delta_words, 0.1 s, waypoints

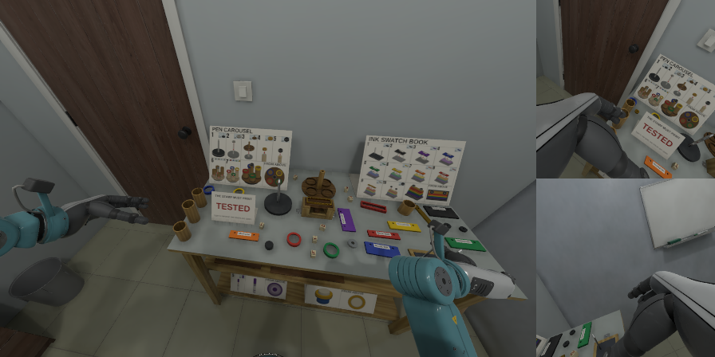R 457 405 189, 58 49 65, 77 -6 -64, 72, tips 15 -12 123, 15 105 124, 6 43 74. L -312 350 286, 78 53 32, 54 -34 -77, 96, tips 15 12 123, 21 -106 124, 4 -106 125. Base. Camera 653, 0 65 76, 100 0 0

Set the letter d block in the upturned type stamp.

R near 1 tipaway 0 close 1t500500500i501500501m500500500 L up 1 B545556443
